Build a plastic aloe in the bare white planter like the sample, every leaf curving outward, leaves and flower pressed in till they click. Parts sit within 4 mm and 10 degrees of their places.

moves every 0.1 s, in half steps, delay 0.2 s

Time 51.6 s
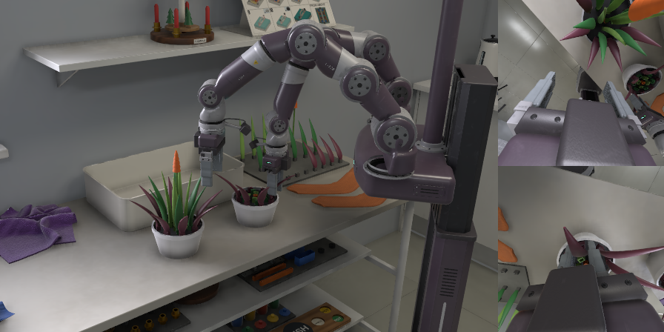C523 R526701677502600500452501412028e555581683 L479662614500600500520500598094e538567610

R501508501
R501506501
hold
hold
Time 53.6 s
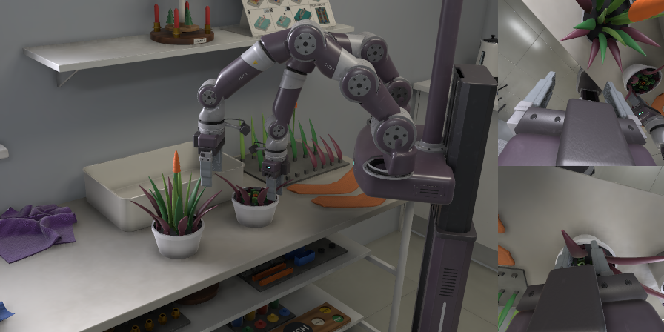C523 R526704677502600499452501412037e553584683 L479662614500600500520500598094e538567610

R502466504499506501500
R506442517500522500500
R514426532500540500500
R524436556500562500500
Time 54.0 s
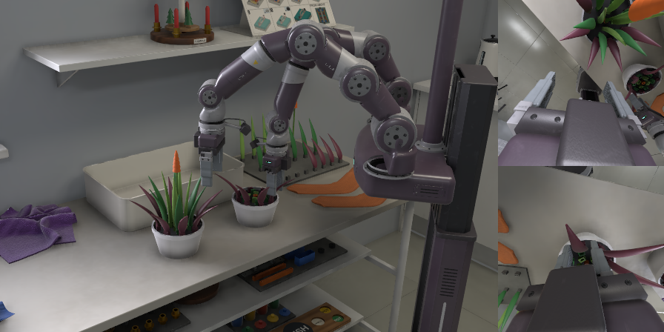C523 R527696678501600499445500417037e557577685 L479662614500600500520500598094e538567610

R532454577501578499500
R534472589501584499500
R537486592501584499500
R538494594501586499500
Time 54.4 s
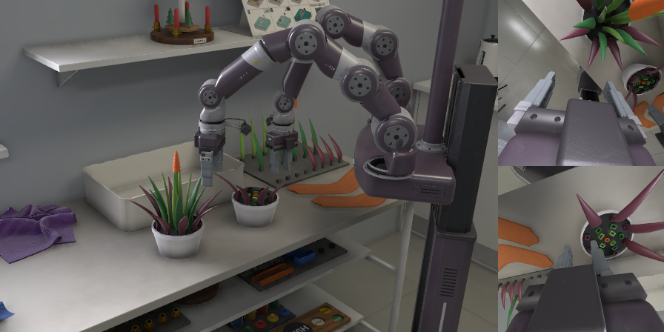C523 R532686690500600498414499450037e563569692 L480662614500600500520500598094e538567610

R538500594501588499500
R538502594501586499500
R538502594501586499500
R540504595501586499500
